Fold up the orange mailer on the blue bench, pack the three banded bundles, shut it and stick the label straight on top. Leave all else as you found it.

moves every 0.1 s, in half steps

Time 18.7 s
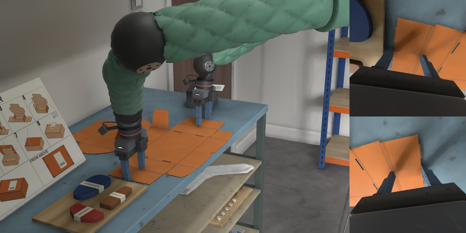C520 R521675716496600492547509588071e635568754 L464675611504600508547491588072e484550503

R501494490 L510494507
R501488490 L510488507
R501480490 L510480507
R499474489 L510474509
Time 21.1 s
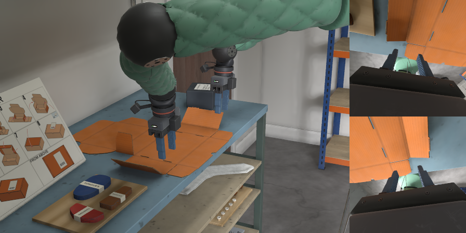C520 R536658697495599490547511587052e643560760 L489658609505599510547489588051e488544492

R523570453 L553568510498500499500
R509582469e472552475 L531582509
R503570484e475542478 L514570508
R500542492e482528484 L509544505
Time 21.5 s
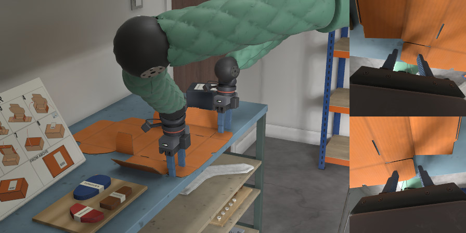C520 R539674690496599490548511587052e640568757 L496675612505599509547490588051e486551499

R503518497 L508518502
R504504499
hold
R504502499500500500500
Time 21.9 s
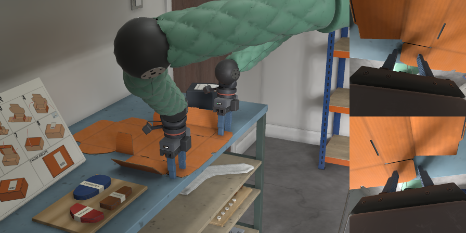C520 R539675689495599491547510587051e639569756 L497675612504600509547490588051e485552501

hold
hold
R502502494 L509502505
R499500489 L513500512
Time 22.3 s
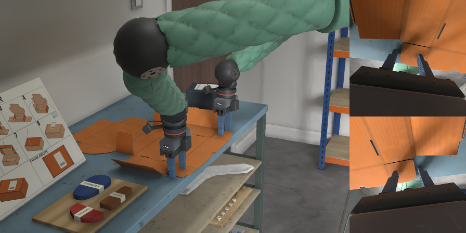C520 R538675689495600492547509588052e639569756 L497675612504600508547491588052e485552501

R498500487498500499497 L515500513
R499500489 L511500512
R498498491498500501500 L508498509
R500496494 L508496507502500499497
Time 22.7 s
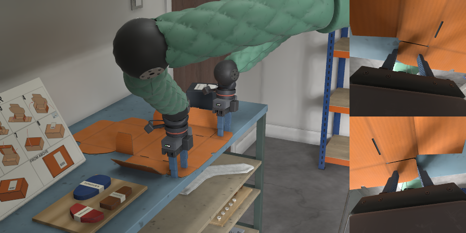C520 R538675688496600492548509588051e638570755 L498675613504600508547491588053e485553503

R500492494 L508492507e496500513
R500488494 L508488507e496498513
R500480494 L506480508e497496511
R498474491 L508474509e496492505
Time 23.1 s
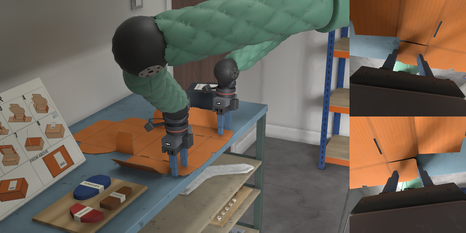C520 R538673688496600492548509587051e638569756 L498674614504600508547491588051e485552502

R497468489 L509468511
R496466484 L510466514
R492462479 L511460518
R489462476 L514458523505500497500
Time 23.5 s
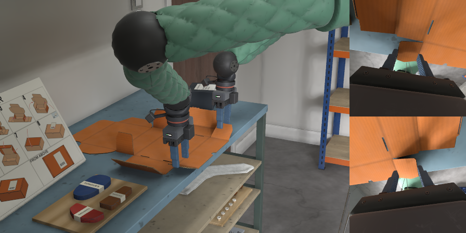C520 R537667686496600492548508587051e637566756 L499667615504600508547491588051e484550502

R485460468493500504500 L518458531507500496500
R483462461489500507495e485498493 L522462538510500495495
R479470458487498509500 L525468543512500493500
R479476454485498508489 L527474548515500492489
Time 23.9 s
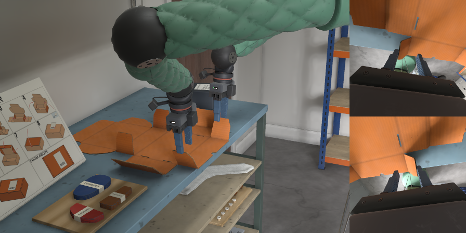C520 R534658679493599487547514587040e635563756 L503658622507599513546485587041e484548503

R475490451483500509500 L529488550517502491500e493508523
R474502448483500509493 L530500553517502491492e491510531
R474516448483500507500 L530516553517500493500
R475530451485500508493 L527530548515500492493
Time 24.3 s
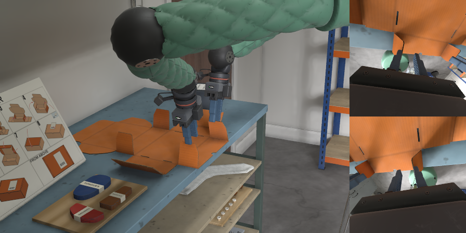C520 R529657670489597478546525585032e632568753 L508657631512597522546475585031e483549507

R481548461485500508500e490550478 L522546538515500492500
R487552469487500509500 L519550533514500494500
R492546477492500506500 L516546522509500497500
R499544481 L519544514
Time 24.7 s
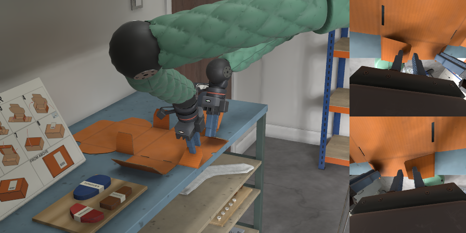C520 R524669663484594470545534583026e631577750 L511669639516594530544466583025e482556512

R502534488 L512536508
R501524496 L505524504
hold
R502506501500500500503 L502506501500500500503
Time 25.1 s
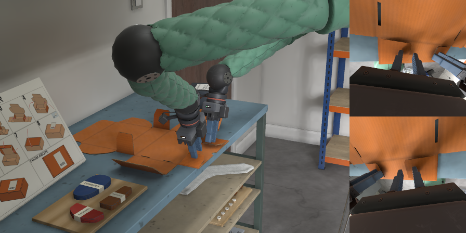C520 R524672662484594470544534583025e631580748 L512672639516594530545466583025e482559515

R505496504501500498503 L499494496498500501500
R507480511503500497500e493484504 L495474488495500503509e498482501
R510450522507500496500e492460512 L489442474490500505500e497464489
R508420528509500497491e492446514 L486414464485502508509e498452480
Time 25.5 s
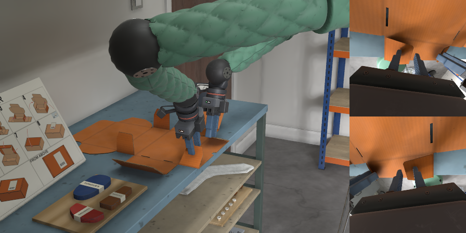C520 R525666665486595474545530584029e630576750 L510665636514596525545471584042e482555513

R498410527509500497500e486446510 L484410457482510511500e499450483
R482424518505500497486e477460499 L484422462483526514510
R454458499498500499500e460488481 L487450469487552515500
R431490481493500502495 L490480478492576514512
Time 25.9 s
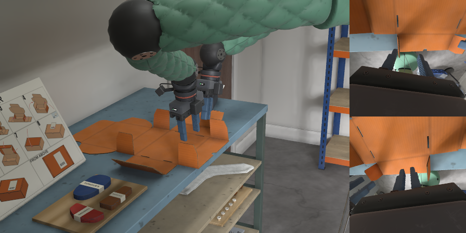C520 R519654667487596475546528585010e627567751 L507652628508599513569485571063e482545508

R414512466490500505500 L493496483495590511500
R411518463489500507497 L493498488495594511511e491486529
R410518460488500507500 L496498486496596513500e491480531
R414516461487500509495 L498496487496594513511e491482529
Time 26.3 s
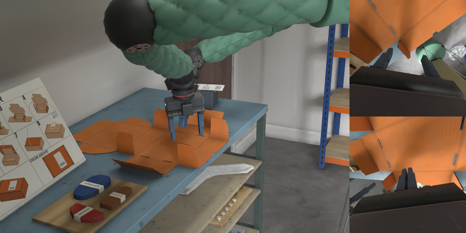C520 R499658659484593467544536582000e616573741 L505652625506600505599493513085e481541511

R426528463489500507500 L498496485497596511500e494488527
R438540469492502506500 L495500488497594511503e494490527
R467556484496502505500 L497520491497568510500
R489564495499500504500 L497540497498542506500
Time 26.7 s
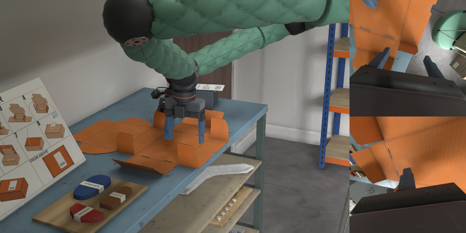C520 R488668654481591463543542580000e608582731 L503655623501600501590500457090e480539514

R502556501e492536472 L501542498498518501500
R504536501 L499530502
R504516501 L502516501
hold
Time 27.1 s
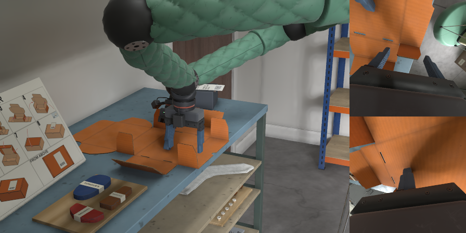C520 R488675654480591463543542580000e608586729 L503661623501600500588499453090e479542517

hold
R502500499
R502502499 L502500501
R504508499 L499512504
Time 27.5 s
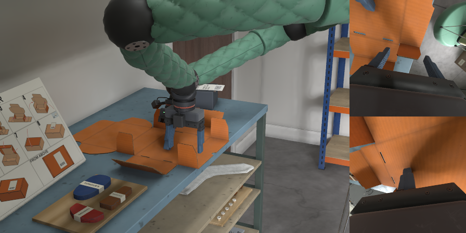C520 R488675654480591463543542580000e608586728 L503662623500600500588500453090e479542517

R506514500 L493522508
R506514500 L486510510
R506514500 L481486513
L474468517
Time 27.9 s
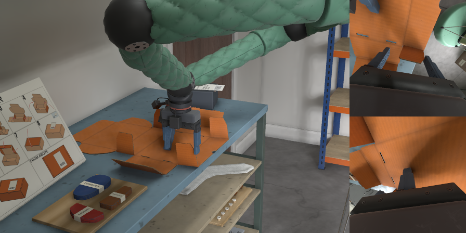C520 R488675654480590463543543580000e608587728 L500662625501600500588499453091e479543519

L466462523501500502500e496482513
L458464529e495482524
L450470535
L443482537
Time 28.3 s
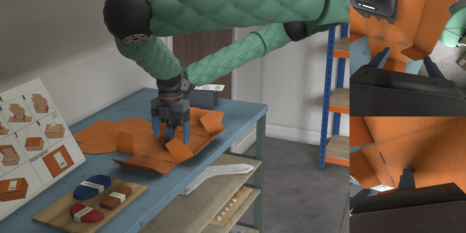C520 R488675654479590463543543580000e608587728 L491656631501600500588499453091e478539521

L441490536
L438502538
L443512537e494510548
L445522536e494512548
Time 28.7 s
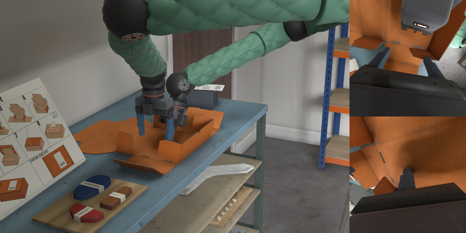C520 R488675654480590462543543580000e608587728 L480657638501600500588499453090e477539528

L453524530
L471518518
L490504505
L506494494
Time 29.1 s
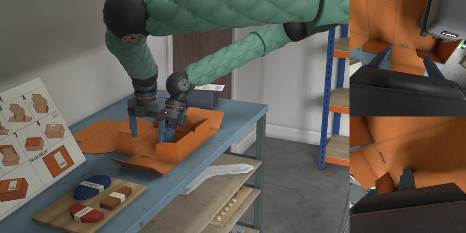C520 R488675654479590463543543580000e608588728 L474660642501600499588499453089e477541532

L512478487
L518458481499500502500
L512446481498500499510
L480456502497500495500e498488512
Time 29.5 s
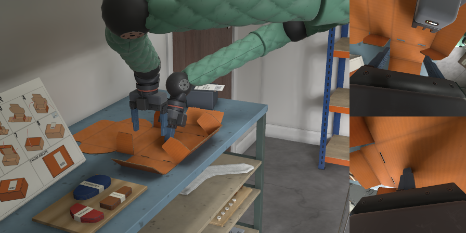C520 R488675654480590463543543580000e608587729 L476653639501600499588499453090e477538527

L444476527495500490518e495500544
L421490545493500488500e493512571
L421500547492500485500e494520582
L444518533493500488500
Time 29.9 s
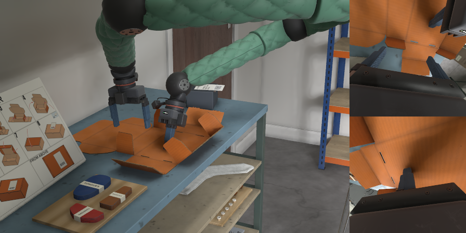C520 R488675654480590462543543580000e608587728 L459651647512599494588487453108e476538537

L471536518496500493500
L491538503497500495500
L500528500
L502512499
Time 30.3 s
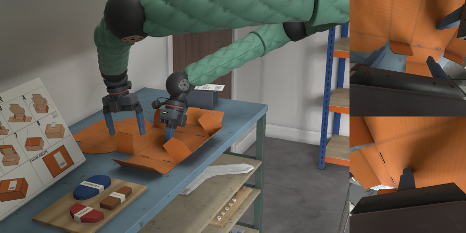C520 R488675654480590463543543580000e608587729 L457658648515599492587483454108e476543543

L504502499500500500500
hold
L502498501
L502500499
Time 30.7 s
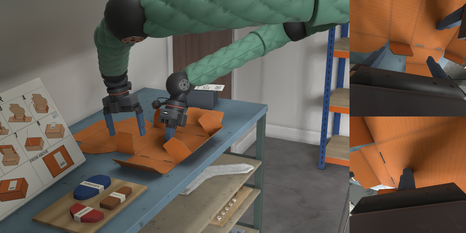C520 R488675654479590463543543580000e608587729 L457659648515599492587483454108e476544543

L509514498
L514524496
L521510492e500508513
L524484489500502500500
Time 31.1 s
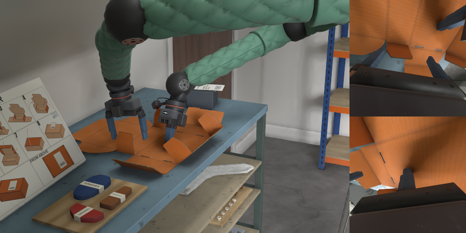C520 R488675654480590463543543580000e608587729 L459661647515599493587484454109e476545543

L536470484498502499500
L546466480
L551466476497500497500
L559470472496500493500
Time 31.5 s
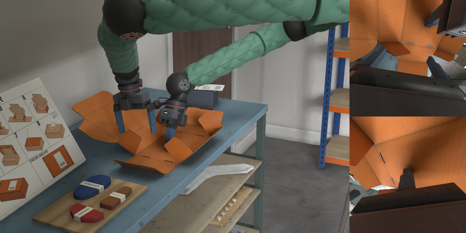C520 R488675654480590462543543580000e608587729 L466655644514599492587484453109e476540537

L562480469495500490500e500498492
L564488469495500490500
L561498471495500490500
L561506471
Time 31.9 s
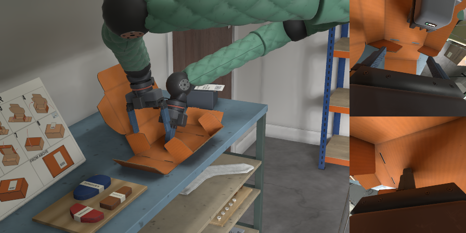C520 R488675654480591462543543580000e608587728 L477652638518598490586479454108e477539532

L554514473
L547518477498500499500e501510498
L534518483503500505500e500504500
L521516492506500508500e500504500
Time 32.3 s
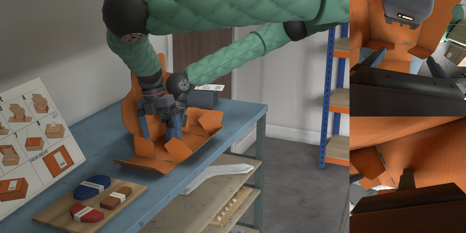C520 R488675654480591462543543580000e608587728 L486656633516598492587482454108e477539528

L506510500504500507500e500508508
L494504506499502502483e498512520
L486504510
L483508514499500498465
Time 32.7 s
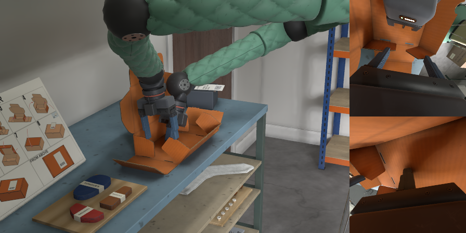C520 R488675654480590463543543580000e608587728 L485657635514599492587483453081e477540529

L483510514501500502500
L483510514506500508482
L481514513509500517500
L486514510512500522485
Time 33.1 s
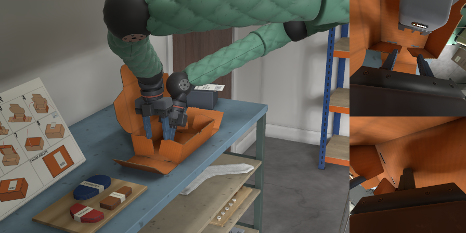C520 R488675654480591463543543580000e608587728 L481658637506600496588493453042e477540529

L489520507509500517500
L496518505505500510484
L499522504
L501516502501500502490e499510518
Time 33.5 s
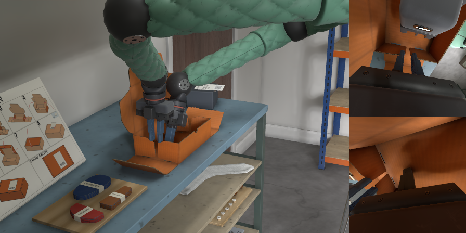C520 R488675654480591463543543580000e608587728 L480660638500600500588500453019e477541529

L502516501e499510518
R506510502 Le499508516
R511498512 L502508499
R522480530502500499500
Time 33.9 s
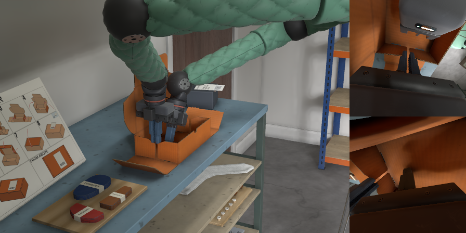C520 R488675654480590462543543580000e608587728 L480661638500600500588501453006e477541530

R538450560505500497500
R546418577505500497500e536448559
R551414587505500497500e542442561
R554426592506500495500e548448556
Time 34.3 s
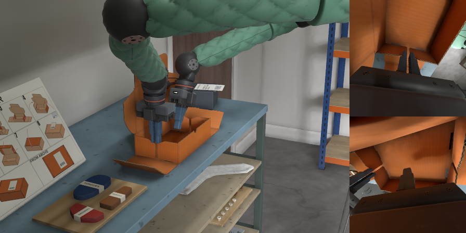C520 R497662669481592465544539581000e617577741 L480661639500600500588501453006e477541529

R555440602506500495500
R553462608506500494500
R553478621506500494500e555480538
R554492619506498495500e551484532
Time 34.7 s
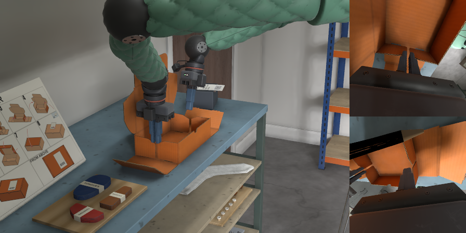C520 R509653695485594470545534583000e631569752 L480661639500600500588501453007e477541529

R556504624506498495500e554492529
R555514621e551500524
R553524621501500496500e549508519
R551534616e544518513
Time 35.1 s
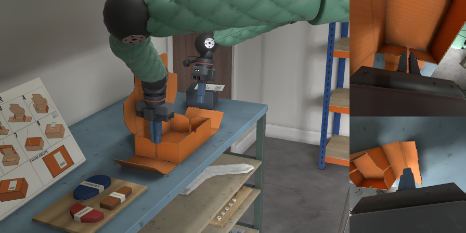C520 R520657720488595472545531584000e644567759 L480661639499600500588501453007e477541529

R536550580496500499500e527534500
R521562546496500501500e505542489
R507558512496500501500
R501540498498500501500
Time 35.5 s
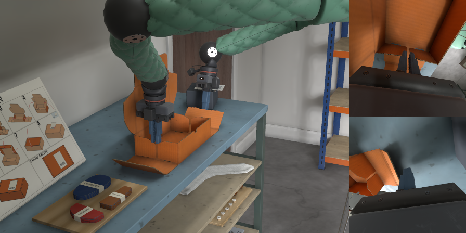C520 R523668728488594469545533583000e649573759 L480661639499600500588501453007e477541529

R498520493
hold
hold
hold
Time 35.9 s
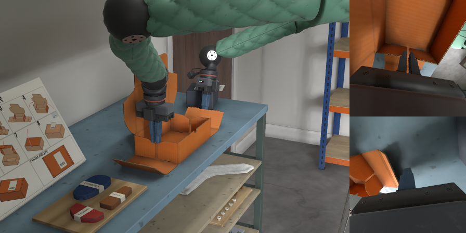C520 R523671728487594468545534583000e649575758 L480661639499600500588501453006e477541529

R495500494492498506510
R488500486483496509514
R485482474478498512500
R480458463475500513509
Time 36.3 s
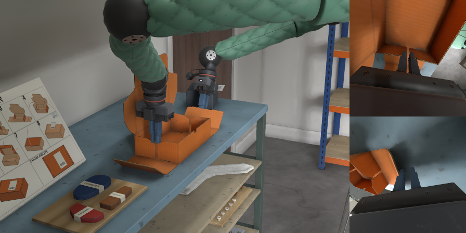C520 R520669724482588457541547578023e650579757 L480661639500600500588501453006e477541529

R477450451473500515500e497526489
R473452444470500516511e492532485
R473464446473500515500e489538480
R476474449478500512512e486540477
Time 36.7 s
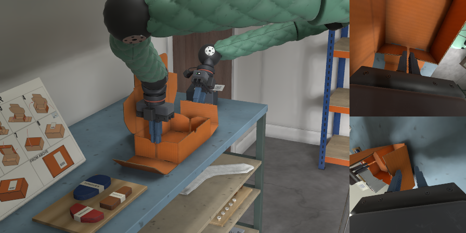C520 R514660713473576441536565567044e651584756 L480661638499600500588501453006e477541529

R476472449487500509500e477524480
R476472449497500503512e465504485
R473474446507500496500
R473484444517500491508
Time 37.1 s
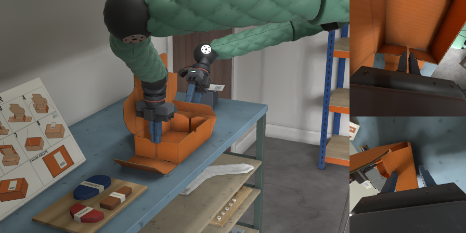C520 R509656703473576441536565567065e647584754 L480661638499600500588501453007e477541529

R472496439524500489500 L502506499
R472502441527500485500 L502504499
R472506441532500483500e401454468 L502502499
R476510449534500483490e400452463 L502500499
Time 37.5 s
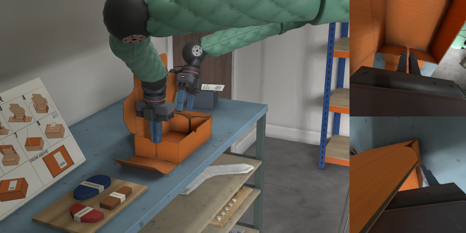C520 R502657690482589458542545579065e632575750 L480661638500600500588501453007e477541529

R487518469540502487500e416456466
R498524491544504492489e432460471
R505526504548506502500e445464475
R508526507549506511491e456470478
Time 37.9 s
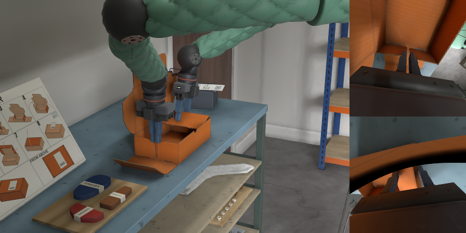C520 R501662689484598489546517587044e619565746 L480661638500600500588501453007e477541529

R508520507549504519500e467474484
R508518507547502525492e472488483
R510524509544502526493e478504483
R508532509539500522500e477518478
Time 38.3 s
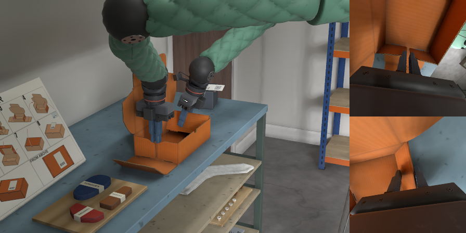C520 R502667690467592522546496589035e614560744 L480661638499600500588501453008e477541529

R509524511538498514500e470516474
R507508511532498505500e468506474
R508502509
R507500511501500502481
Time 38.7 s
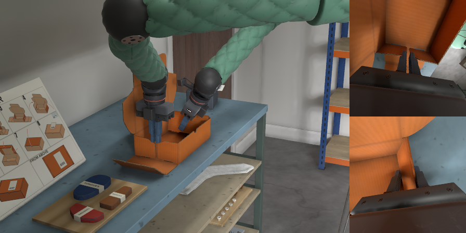C520 R503669691462585536546483587036e610560741 L480661638500600500588501453008e477541529

R507498511490500505500
R507500511483500509472
R505512504481500509500
R505528504485502508500
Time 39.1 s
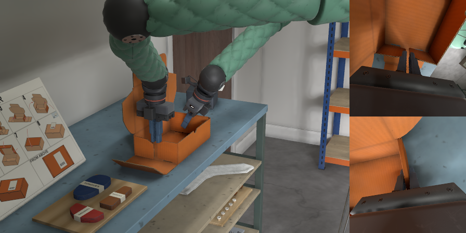C520 R503669692456586524546498589010e617563746 L480661639500600500588500453008e477541529

R504538501493502502500e502532492
R504544501e488528484
R502536501501500498497
R502536501
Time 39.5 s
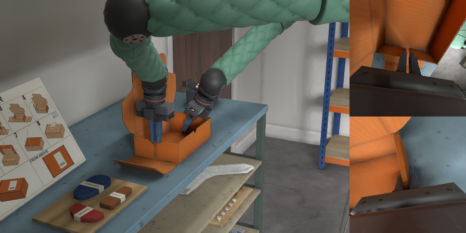C520 R504673692455586524547500589009e618566745 L480661638500600500588501453008e477541529

R502538501
R502538501
R501536502499500502506
R501534502501500502513
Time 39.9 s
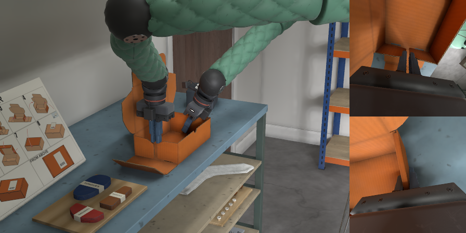C520 R504673692457587523547499588009e618566745 L480661638499600500588501453007e477541530

R501534502504500501500
R501534504506500500500
R500532506515500498500
R500530508519500499500
